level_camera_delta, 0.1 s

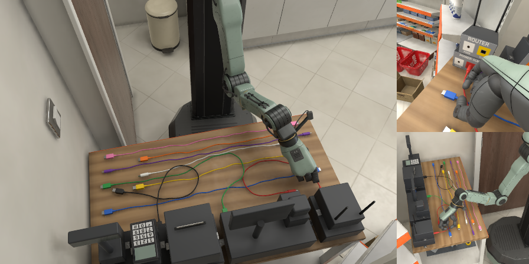R 383 1082 538, 39 91 10, 25 0 -97, 8, tips 23 36 129, 23 76 130, 8 52 89, -13 48 80. Base. Camera 1108, -1 84 55, 100 2 0

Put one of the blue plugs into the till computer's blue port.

R504501500500500500499t500501500i499500500m500500500r500500500
